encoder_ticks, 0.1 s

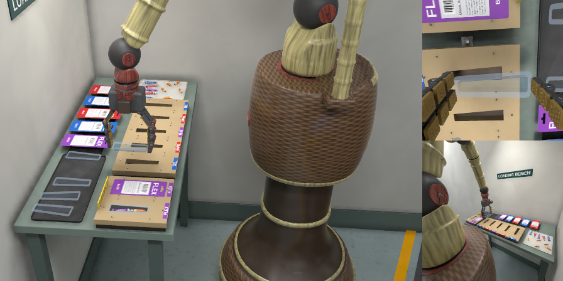R joints -23 25 38 86 0 31 -63, 554 226 90, 1 0 -100, 100 -6 1, 103. Torso joints 237. Camera 339 1397 871, -1 -84 -54, -100 -1 3
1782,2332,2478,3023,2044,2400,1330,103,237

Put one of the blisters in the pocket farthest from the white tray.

1772,2328,2497,3045,2050,2372,1326,101,237
